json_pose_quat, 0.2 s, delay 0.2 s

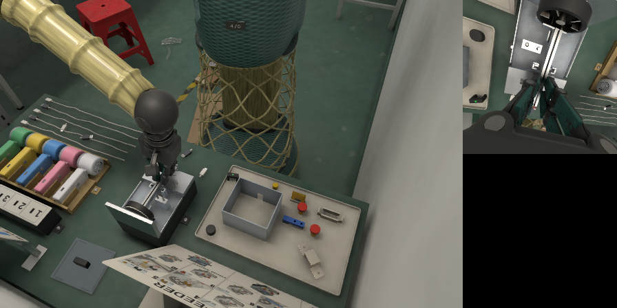R 701 -109 119, -4 -15 -99, -25 -96 16, 12. Base. Camera 1140 167 815, -59 -13 -79, -17 98 -4
{"arm": {"position": [0.701, -0.109, 0.119], "rotation": [0.079, 0.989, -0.127, -0.009], "gripper": 0.012}, "base": [0.000, 0.000, 0.000]}

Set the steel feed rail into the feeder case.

{"arm": {"position": [0.702, -0.109, 0.113], "rotation": [0.087, 0.988, -0.126, -0.011], "gripper": 0.000}}
